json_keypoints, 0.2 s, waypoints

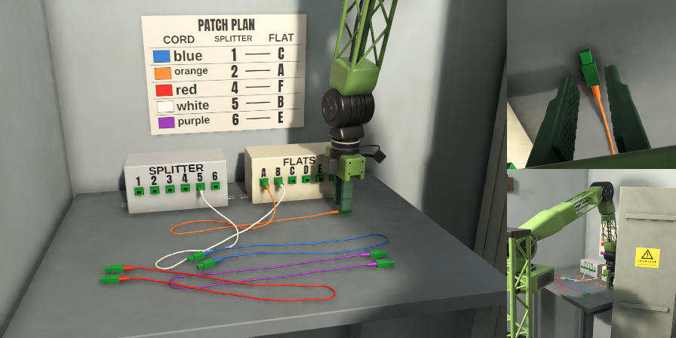R 802 -263 14, 0 0 -100, -89 45 0, 26. Base. Camera 212 545 444, 71 -63 -32, -67 -74 -1
{"arm": {"points": [802.2, -262.8, 134.3, 822.7, -273.3, 14.3, 781.8, -252.7, 14.3]}, "base": [0.0, 0.0, 0.000]}

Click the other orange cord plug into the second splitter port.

{"arm": {"points": [802.0, -262.5, 122.0, 822.7, -273.1, 2.0, 781.8, -252.6, 1.9]}, "base": [0.1, 0.0, 0.000]}
